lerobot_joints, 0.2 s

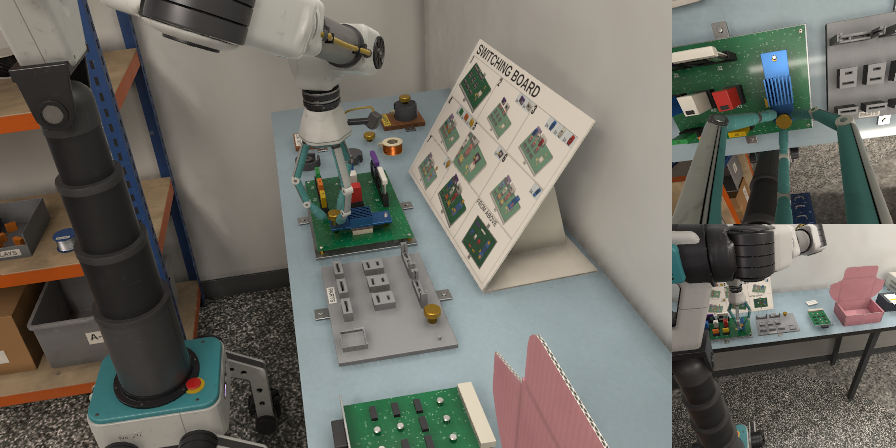R joints 80 42 -110 99 -103 65 9, 442 -147 45, 0 0 -100, -61 -79 0, 26, tips 0 -20 199, 17 10 199, -17 9 200. Torso joints 487. Base. Camera 388 -1090 616, 5 84 -53, 99 -12 -9
{"j1.pos": 79.7, "j2.pos": 42.3, "j3.pos": -110.4, "j4.pos": 99.3, "j5.pos": -103.5, "j6.pos": 64.7, "j7.pos": 9.2, "grip.pos": 15, "thumb_x.pos": 0.0, "thumb_y.pos": -19.6, "thumb_z.pos": 199.0, "index_x.pos": 16.8, "index_y.pos": 9.6, "index_z.pos": 199.3, "middle_x.pos": -17.4, "middle_y.pos": 9.3, "middle_z.pos": 199.8, "t1.pos": 487.3, "forward.pos": 0.0, "left.pos": 0.0, "turn_left.pos": 0.0}

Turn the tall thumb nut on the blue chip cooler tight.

{"j1.pos": 81.2, "j2.pos": 41.8, "j3.pos": -112.8, "j4.pos": 99.1, "j5.pos": -102.4, "j6.pos": 63.3, "j7.pos": -25.4, "grip.pos": 15, "thumb_x.pos": 0.0, "thumb_y.pos": -19.5, "thumb_z.pos": 199.0, "index_x.pos": 17.0, "index_y.pos": 9.6, "index_z.pos": 199.2, "middle_x.pos": -17.8, "middle_y.pos": 9.9, "middle_z.pos": 199.7, "t1.pos": 487.9, "forward.pos": 0.0, "left.pos": 0.0, "turn_left.pos": 0.0}
